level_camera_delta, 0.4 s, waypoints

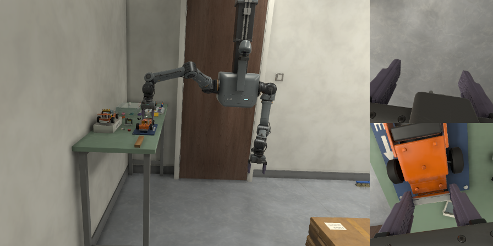R -247 418 1739, 0 100 1, -100 0 -2, 57. L 541 742 1611, 0 100 0, -100 0 3, 94. Base. Camera 1325, 1 25 97, 100 -5 0

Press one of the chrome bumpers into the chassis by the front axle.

R500505499500501500490 L500500500 B500500500
